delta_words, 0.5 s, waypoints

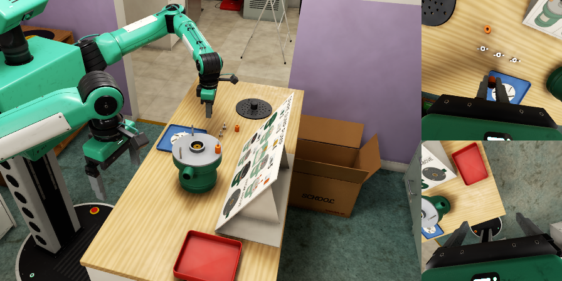R -199 553 562, 1 100 0, -45 0 -89, 110. L -2 773 1130, 0 100 0, -13 1 -99, 17. Base. Camera 873, 0 63 78, 100 -1 0

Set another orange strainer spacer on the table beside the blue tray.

R right 0 L right 12 down 80 away 45 tipaway 0 close 16 B500500500
